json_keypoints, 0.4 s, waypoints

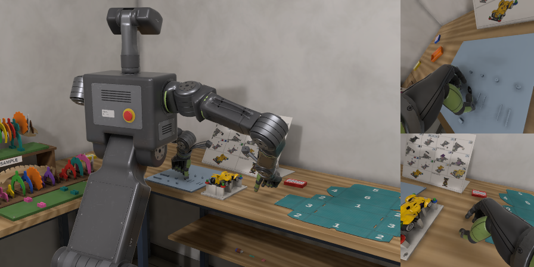R 333 -375 47, 27 44 -85, 95 -29 15, 17, tips 15 24 124, 15 70 125, 7 44 74, -10 40 66, -21 39 60. L 408 -1 7, 0 1 -100, -76 -65 0, 17, tips 17 -25 106, 17 -69 108, 6 -43 74, -10 -40 67, -21 -39 59. Base. Camera -1293 -907 664, 87 43 -23, 44 -90 0
{"right": {"points": [300.6, -428.1, 149.4, 315.6, -369.8, 44.0, 350.9, -380.5, 49.7], "thumb": [15.4, 24.3, 124.2], "index": [15.2, 69.5, 125.2], "middle": [6.6, 43.6, 74.0], "ring": [-9.7, 39.7, 66.4], "little": [-21.4, 39.3, 59.6]}, "left": {"points": [408.4, -2.2, 127.2, 394.3, -13.2, 7.2, 422.2, 10.4, 7.3], "thumb": [16.7, -24.5, 106.4], "index": [17.0, -68.9, 107.5], "middle": [5.9, -43.3, 74.4], "ring": [-9.8, -40.3, 66.6], "little": [-21.2, -39.4, 59.2]}, "base": [0.0, 0.0, 0.000]}

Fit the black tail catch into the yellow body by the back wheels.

{"right": {"points": [300.7, -428.1, 149.5, 315.7, -369.8, 44.0, 350.9, -380.5, 49.7], "thumb": [15.1, 23.8, 124.2], "index": [15.1, 69.6, 125.3], "middle": [6.5, 42.8, 73.3], "little": [-21.4, 39.3, 58.9]}, "left": {"points": [408.1, -1.3, 125.6, 393.4, -13.3, 5.7, 421.9, 10.0, 5.5], "thumb": [16.6, -24.3, 106.4], "index": [16.8, -69.0, 107.5], "middle": [5.8, -43.2, 74.5], "ring": [-9.8, -40.3, 66.7], "little": [-21.4, -39.4, 58.6]}, "base": [0.0, 0.1, 0.000]}
